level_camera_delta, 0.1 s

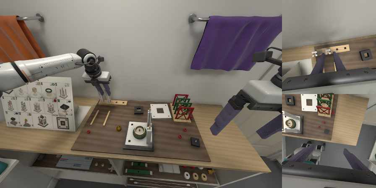R 294 279 156, 0 100 0, 100 0 -8, 128. L -226 405 489, 2 97 25, 100 0 -9, 35. Base. Head 4 40. Camera 1376, 0 64 76, 100 0 0

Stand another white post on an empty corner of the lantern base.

R500500500 L501523518501500500500 E500500
